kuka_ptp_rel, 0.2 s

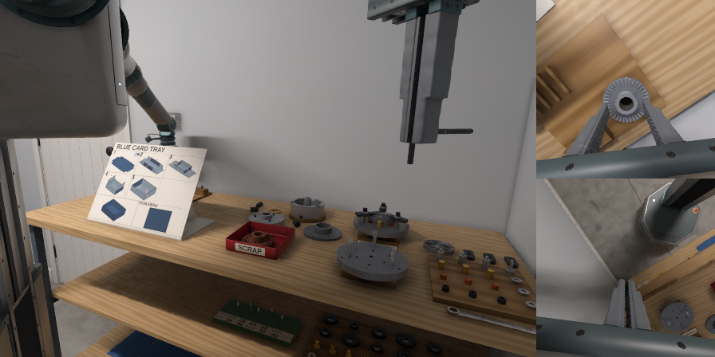R joints 114 71 -104 132 -78 92 -123, 426 -357 371, 0 0 -100, -6 100 0, 4. L joints 84 89 -139 52 131 -50 -36, 246 899 66, 0 0 -100, -28 96 0, 62. Torso joints 897. Base. Camera 167 -599 390, 35 91 -21, 93 -36 1

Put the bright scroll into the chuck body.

R: GRIP(0.0)
L: PTP_REL {A1 -3.19, A2 -1.89, A3 -1.31, A4 -1.74, A5 5.76, A6 1.56, A7 -2.84}
